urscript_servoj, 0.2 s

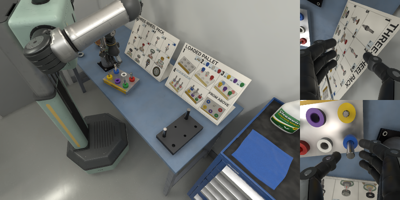R joints 106 -17 -112 110 -60 6 84, 286 127 908, 0 0 -100, -67 74 0, 33, tips 0 -26 145, 23 25 146, 0 25 146, -23 25 146. L joints 143 48 -133 113 -78 30 16, 475 312 1125, -1 -1 -100, 63 78 -1, 50, tips 0 34 145, 23 -33 146, 0 -33 146, -23 -33 147. Torso joints 764. Base. Camera 328 -810 1667, 13 61 -78, 98 -20 0
servoj([1.8461, -0.3049, -1.9498, 1.9176, -1.0491, 0.0963, 1.4602]) # right
rq_move(188) # right
set_thumb([0.000, -0.026, 0.145]) # right
set_index([0.023, 0.025, 0.146]) # right
set_middle([0.000, 0.025, 0.146]) # right
set_ring([-0.023, 0.025, 0.146]) # right
servoj([2.4915, 0.8456, -2.3159, 1.9716, -1.3589, 0.5266, 0.2757]) # left
rq_move(154) # left
set_thumb([0.000, 0.034, 0.145]) # left
set_index([0.023, -0.033, 0.146]) # left
set_middle([0.000, -0.033, 0.146]) # left
set_ring([-0.023, -0.033, 0.147]) # left
set_torso([0.764])
set_base([0.000, 0.000, 0.0000])

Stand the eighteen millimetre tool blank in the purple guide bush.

servoj([1.8956, -0.2560, -1.8887, 1.9660, -1.0829, 0.1424, 1.4778]) # right
rq_move(187) # right
set_middle([0.000, 0.025, 0.147]) # right
servoj([2.4913, 0.8448, -2.3152, 1.9721, -1.3587, 0.5268, 0.2770]) # left
rq_move(155) # left
set_index([0.023, -0.032, 0.146]) # left
set_middle([0.000, -0.034, 0.146]) # left
set_ring([-0.023, -0.032, 0.147]) # left
set_base([0.000, 0.000, -0.0001])
